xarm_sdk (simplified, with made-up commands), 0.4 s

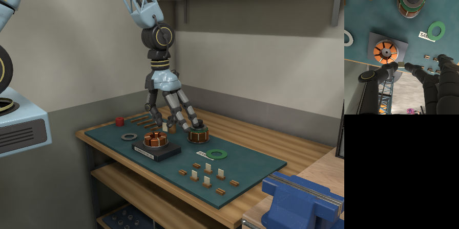R 567 -38 143, 2 -6 -100, 29 -95 6, 15, tips 0 -21 176, 30 99 175, 0 17 178, -30 103 174. Camera -25 -826 497, 59 74 -32, 78 -63 -3
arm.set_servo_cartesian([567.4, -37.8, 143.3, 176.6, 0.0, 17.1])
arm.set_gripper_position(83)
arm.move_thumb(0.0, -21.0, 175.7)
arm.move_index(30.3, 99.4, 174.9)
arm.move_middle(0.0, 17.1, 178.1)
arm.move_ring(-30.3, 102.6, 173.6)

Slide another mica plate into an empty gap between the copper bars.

arm.set_servo_cartesian([552.4, 38.7, 128.7, 176.5, 0.1, 25.6])
arm.set_gripper_position(1)
arm.move_thumb(0.0, -14.5, 173.1)
arm.move_index(30.3, 99.1, 175.1)
arm.move_middle(0.0, 8.2, 174.3)
arm.move_ring(-30.3, 108.1, 169.8)
